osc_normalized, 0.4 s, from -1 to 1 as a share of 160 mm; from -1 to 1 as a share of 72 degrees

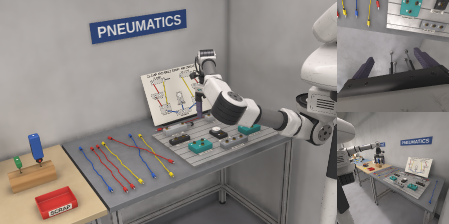R 665 19 296, 0 0 -100, 0 -100 0, 110. Base. Camera -96 1207 892, 58 -71 -39, -79 -61 -6

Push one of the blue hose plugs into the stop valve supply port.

[0.000, 0.000, 0.000, 0.000, 0.000, 0.000, -1.00, 0.551, 0.269, -0.107]
